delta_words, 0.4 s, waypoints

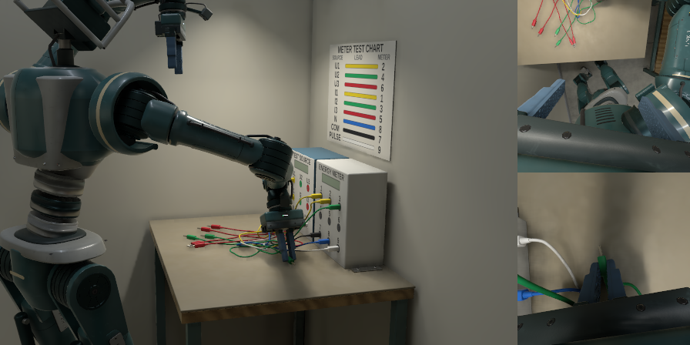R 84 505 1481, 17 89 -43, -93 0 -37, 11. L -209 14 1499, 5 99 -14, 1 -14 -99, 110. Base. Camera 520, 0 19 98, 100 -1 0

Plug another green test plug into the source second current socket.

R left 2 up 12 tipaway 0 close 11 L right 0 tipaway 0 B500500500
